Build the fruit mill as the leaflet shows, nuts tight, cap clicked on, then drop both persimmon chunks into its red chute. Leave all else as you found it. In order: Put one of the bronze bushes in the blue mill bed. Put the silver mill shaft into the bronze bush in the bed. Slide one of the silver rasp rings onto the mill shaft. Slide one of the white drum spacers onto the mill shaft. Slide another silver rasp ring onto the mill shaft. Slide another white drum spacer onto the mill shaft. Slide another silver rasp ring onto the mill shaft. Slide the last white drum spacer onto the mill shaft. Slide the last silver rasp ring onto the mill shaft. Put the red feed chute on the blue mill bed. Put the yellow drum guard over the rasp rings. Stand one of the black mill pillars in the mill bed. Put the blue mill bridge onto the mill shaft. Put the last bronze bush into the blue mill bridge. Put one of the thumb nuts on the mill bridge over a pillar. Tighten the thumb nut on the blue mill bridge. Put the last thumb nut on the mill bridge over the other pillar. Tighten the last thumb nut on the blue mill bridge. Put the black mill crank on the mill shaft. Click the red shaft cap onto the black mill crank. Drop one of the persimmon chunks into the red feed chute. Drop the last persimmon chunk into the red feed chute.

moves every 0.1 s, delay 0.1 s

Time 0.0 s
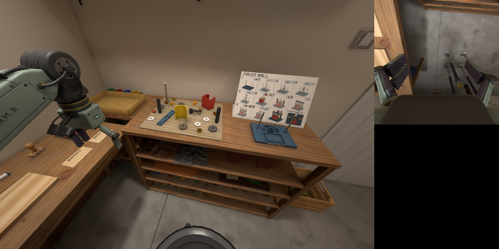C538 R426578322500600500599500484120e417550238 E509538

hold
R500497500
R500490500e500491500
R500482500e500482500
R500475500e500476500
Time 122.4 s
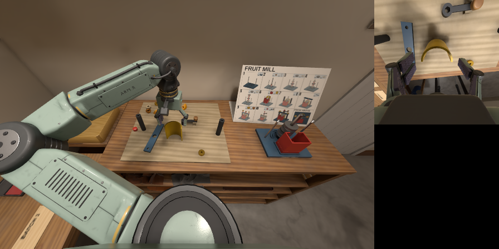C548 R484600342500600500599500485096e418555282 E500549

hold
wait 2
R500505500
R500510500
R500515499
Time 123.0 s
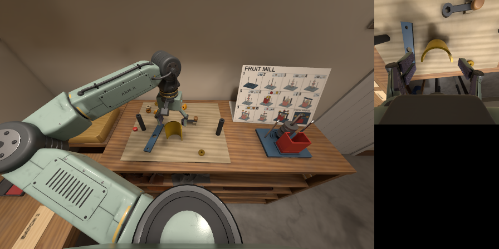C548 R484601342500600500599500485096e418555282 E500549

R501515499
R501513500
R500510500500500500476
R500505500
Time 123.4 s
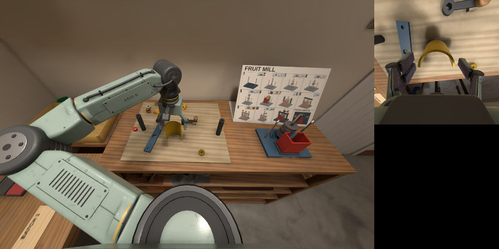C548 R484607342500600500599500485096e418558282 E500549

R500502500
hold
hold
hold
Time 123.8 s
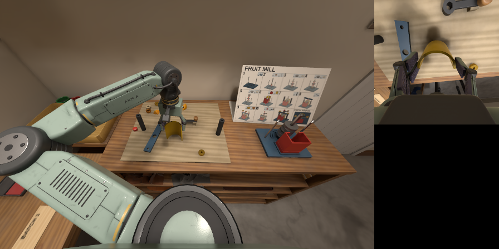C548 R484608342500600500599500485081e418559282 E500549

hold
hold
R500491500500500500490
R502480500e503487500
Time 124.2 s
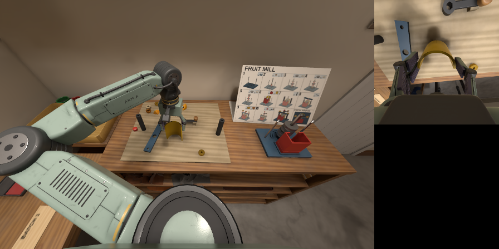C548 R484608342500600500599500485080e418559282 E500549

R508467500e508479505
R517459500e512476511
R529460501499499500500e517474519
R540466501e523473525
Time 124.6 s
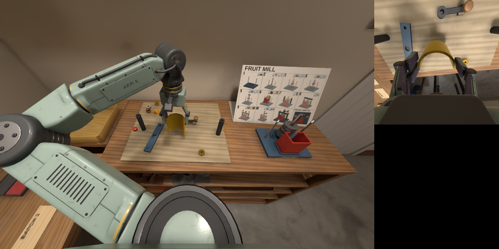C548 R489593342499600500599501485080e420552284 E500549

R549474501500498500500e528475530
R552481501e530478530
R554484501500498499500e533479530
R553486501e534484530
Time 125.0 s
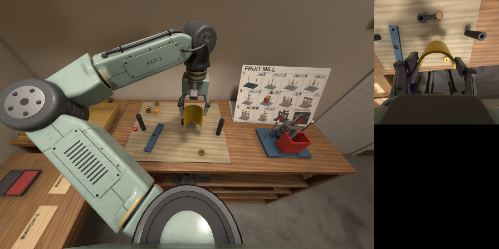C548 R509583342499600500599501487080e432541296 E500549

R554485501500499499500e537495536
R554485501501499499500e540497535
R554485501501498500500e542491529
R553485501500498500500e545493528
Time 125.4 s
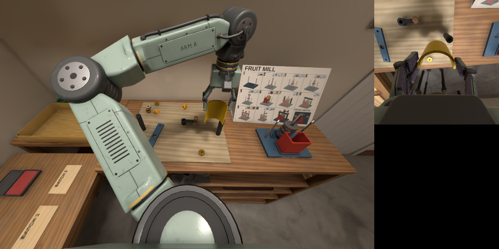C548 R531577343500600500599500489080e447537309 E500549

R554485501500498499500e547499528
R555486501
R553486501501499500500
R555484501501499500500e553495515
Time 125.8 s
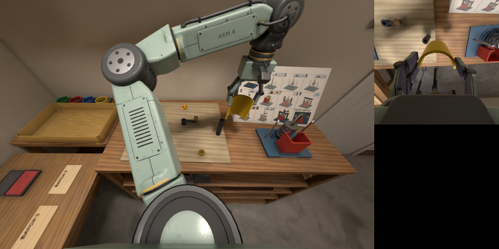C548 R554571343500600499600500492080e467534320 E500549

R554485501501498499500e553501515
R554485501
R552486501501498499500
R553485501
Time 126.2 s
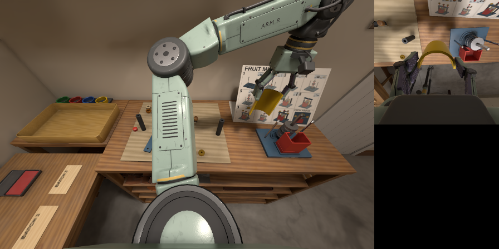C548 R576565343500600499600500494080e490533326 E500549

R554485501501498500500
R554486502e559494488
R553490502501499499500e558496485
R553496501501499499500e558502483
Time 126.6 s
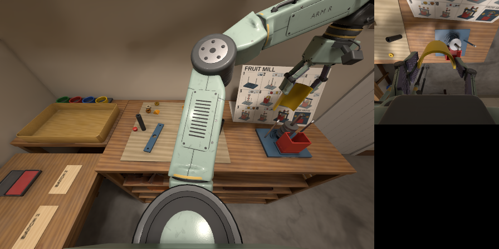C548 R599559344499600499600501496080e515531324 E500549

R545515501e544510490
R536534502501499499500e528517498
R522549502e508522509
R510554502e494523515
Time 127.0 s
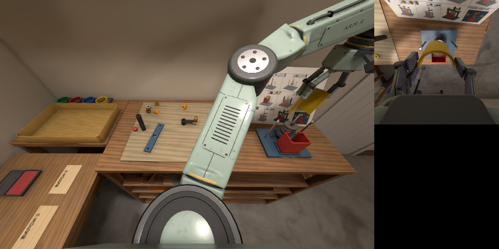C548 R617567344499600499600501498080e535535319 E500549

R502555502e487523517
R499556501e487523516
R499552500e489521513
R499547500500500500500
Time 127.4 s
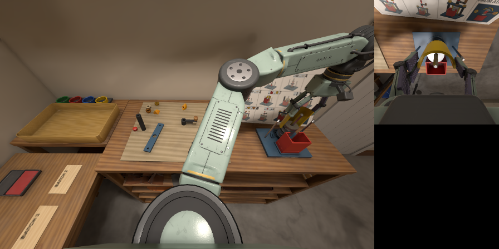C548 R618590344500600500600500498080e532544325 E500549

R500534500
R499522500
R499509500
hold
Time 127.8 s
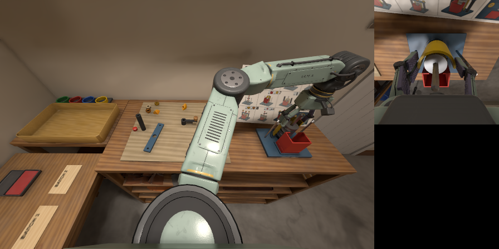C548 R618603344500600500600500498080e529551328 E500549

R500500500
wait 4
R500501500
R501503500499500501500
R501504500
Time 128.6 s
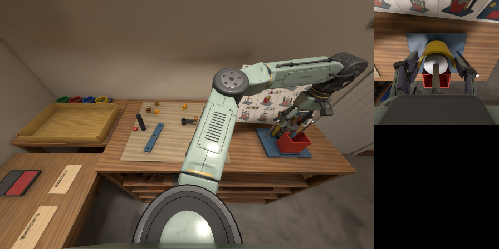C548 R618603344500600500600500498080e529551329 E500549

R500505500
R500505501
R500500500
hold
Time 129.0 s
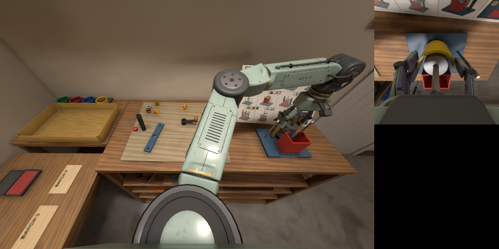C548 R618604344500600499600500498080e530552329 E500549

R500500500
hold
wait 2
R500498501
R500497501
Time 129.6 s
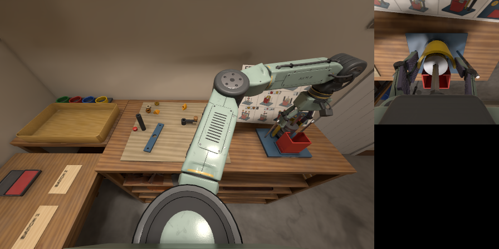C548 R618604344499600499600501498080e530552329 E500549

R500497500
hold
hold
hold
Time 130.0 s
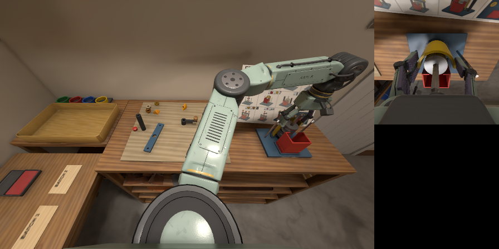C548 R618603344499600499600501498080e530552328 E500549

hold
R500501501500499500500
R500502501
R500504500
R500504500
R500504500
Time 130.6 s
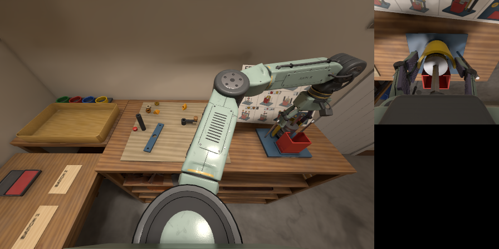C548 R618604344499600499600501499080e530552329 E500549

R500504500
R500504500
R500503500
hold
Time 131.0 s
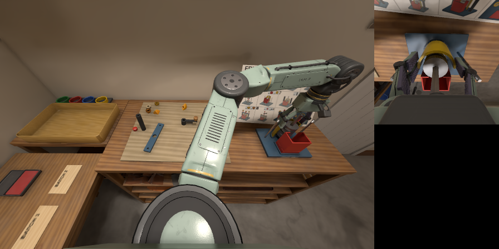C548 R618605344499600499600501499080e530553329 E500549

hold
R500500500
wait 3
R500500500500500500511
hold
hold
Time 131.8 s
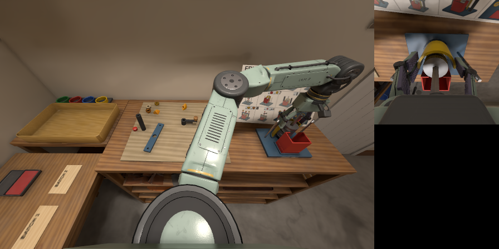C548 R618605344499600499600501499081e530553329 E500549

hold
hold
hold
R500492500
R500481500
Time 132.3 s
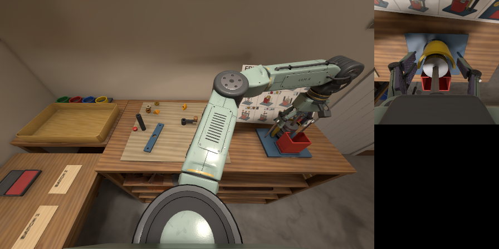C548 R618605344499600499600501499091e530553329 E500549

R499466500
R497457500500500500497e503479492
R493450501500501500500e500475491
R487451501500502500491e495476493
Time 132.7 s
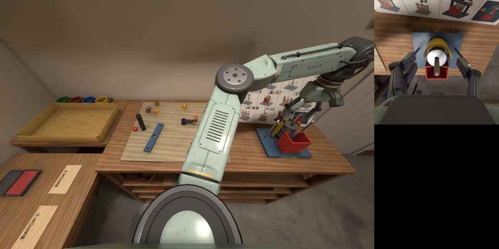C548 R617590344499600499600501499088e531548327 E500549

R473467502500502500500e477483501
R458485503500503500490e459491509
R448501504500503500500e446497512
R446509503500503500489e443501511
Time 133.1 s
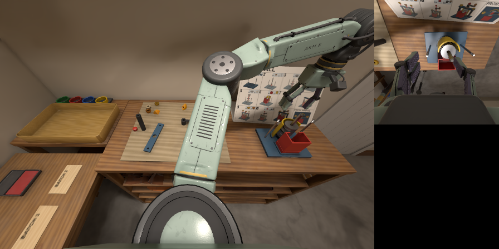C548 R604579345500600500600500495075e522540327 E500549

R446511503500503501500e445504508
R445512503499504501488e445506505
R446512503499504500500e446507501
R445512503499504500489e446508498
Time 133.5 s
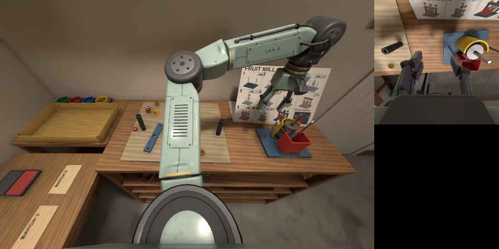C548 R582583347500600500599500490061e498541330 E500549

R445512503499503501500e447509495
R444512503499503501489e448510492
R446512503500504500500e450511489
R447512503500504500492e453513487
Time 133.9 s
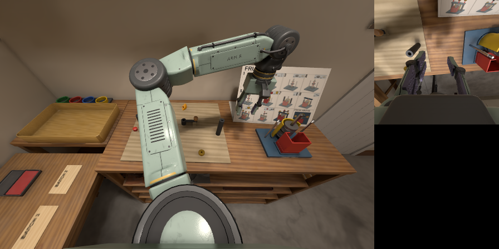C548 R559588348500600500599500485046e476545328 E500549

R453513503e458513486
R460516502499502501500e465513487
R477517501
R492516500
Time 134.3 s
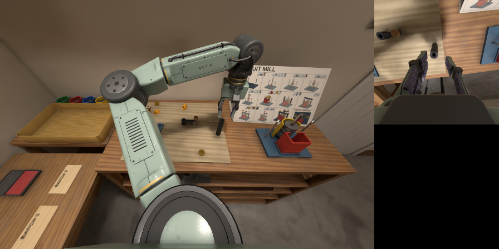C548 R541593349500600500598500481042e457550323 E500549

R500510500
R500504500
hold
hold
hold
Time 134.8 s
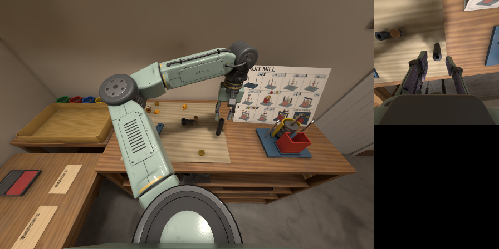C548 R540597349500600500598500481042e455553322 E500549

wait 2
R500506500
R501512500
R501516500
R501517500
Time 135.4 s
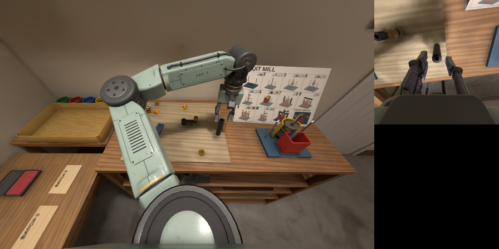C548 R540600349500600500598500481042e455554323 E500549

R500515500
R500511500500500500472
R500505500
R500502500
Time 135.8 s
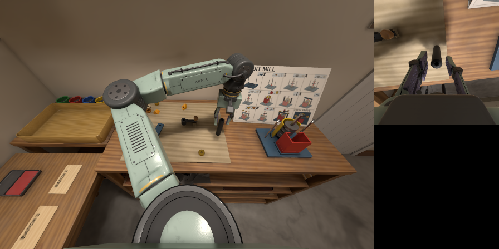C548 R540605349500600500598500481040e455557323 E500549

R500501500
hold
hold
hold
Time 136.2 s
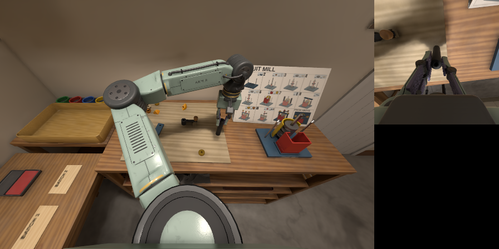C548 R540606349500600500598500481022e455557324 E500549

hold
R500490500500500500490e500492498
R501478500e502487498
R503463500e506481498
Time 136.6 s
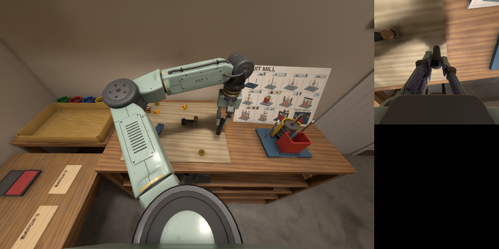C548 R540603349500600500598500481021e455556323 E500549

R507454500e511478499
R512449500e517474500
R518448499500501500500e523473501
R525451498500504500500e530474503
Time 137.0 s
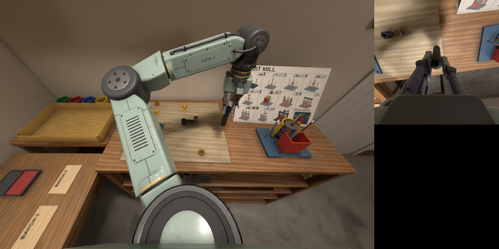C548 R544584349500600500598500481021e460547323 E500549

R532457497500508500500e536478505
R540462497500515500500e543482508
R546470496501521500500e548487509
R550479496501524500500e551492508
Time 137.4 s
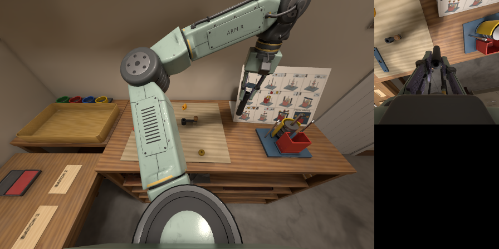C548 R558566348500600499594500466021e474538325 E500549

R552486496501524500500e553495506
R554491496500524499500e553498504
R555494496500524499500e554500501
R555496496501524499500e555501498
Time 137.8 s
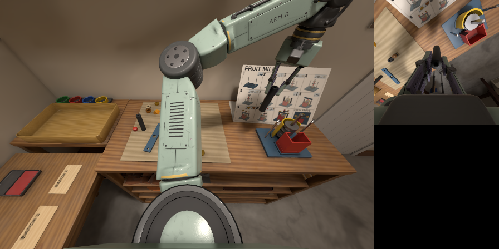C548 R580561346500600499577500436021e497535327 E500549

R555497496501524499500e556501494
R555498496501524499500e556501489
R555498496501524499500e558502484
R555498496501524499500e561502479
